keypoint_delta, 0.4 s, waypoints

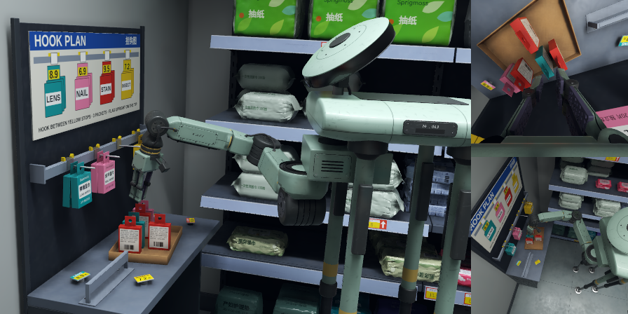R -285 522 1630, -22 97 9, -55 -5 -84, 22. Base. Camera 720, 1 23 97, 100 -5 0

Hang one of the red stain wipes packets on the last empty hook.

R488523486483499489522503475 B500500500
